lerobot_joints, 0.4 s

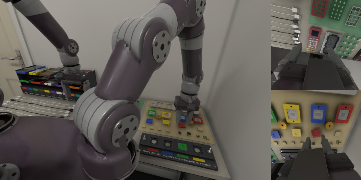R joints 33 35 13 103 0 29 -42, 391 -403 44, -1 0 -100, 17 -99 0, 38. L joints -20 2 22 120 0 35 20, 332 92 143, 0 0 -100, 0 -100 0, 94. Torso joints 658. Base. Camera -127 -286 438, 88 19 -44, 22 -98 1
{"right_j1.pos": 32.8, "right_j2.pos": 35.0, "right_j3.pos": 13.3, "right_j4.pos": 102.6, "right_j5.pos": -0.2, "right_j6.pos": 29.4, "right_j7.pos": -42.5, "right_grip.pos": 40, "left_j1.pos": -19.5, "left_j2.pos": 2.0, "left_j3.pos": 22.4, "left_j4.pos": 120.3, "left_j5.pos": 0.0, "left_j6.pos": 35.3, "left_j7.pos": 19.5, "left_grip.pos": 100, "t1.pos": 657.9, "forward.pos": 0.0, "left.pos": 0.0, "turn_left.pos": 0.0}

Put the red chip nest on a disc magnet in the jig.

{"right_j1.pos": 32.2, "right_j2.pos": 37.5, "right_j3.pos": 13.6, "right_j4.pos": 100.5, "right_j5.pos": 0.1, "right_j6.pos": 28.3, "right_j7.pos": -43.1, "right_grip.pos": 40, "left_j1.pos": -19.5, "left_j2.pos": 2.0, "left_j3.pos": 22.4, "left_j4.pos": 120.3, "left_j5.pos": 0.0, "left_j6.pos": 35.4, "left_j7.pos": 19.5, "left_grip.pos": 100, "t1.pos": 658.0, "forward.pos": -0.2, "left.pos": -0.1, "turn_left.pos": 0.0}
